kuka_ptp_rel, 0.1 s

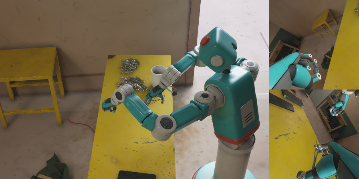R joints 113 -12 -88 87 -110 62 -138, 325 201 653, 0 0 -100, 46 89 0, 62, tips 12 -2 81, 14 71 82, 2 70 83, -8 70 80, -16 59 70. L joints 111 93 -69 91 79 -77 17, 370 420 714, 0 -1 -100, -94 -34 1, 0, tips 10 -27 72, 15 -32 72, 4 -29 45, -7 -27 40, -14 -27 36. Torso joints 23. Camera -598 1127 1857, 57 -50 -65, -67 -74 -2

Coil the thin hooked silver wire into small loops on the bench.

R: PTP_REL {A1 -0.49, A2 -0.52, A3 -0.50, A4 -0.30, A5 -0.87, A6 -0.58, A7 0.51}
R: GRIP(63.4)
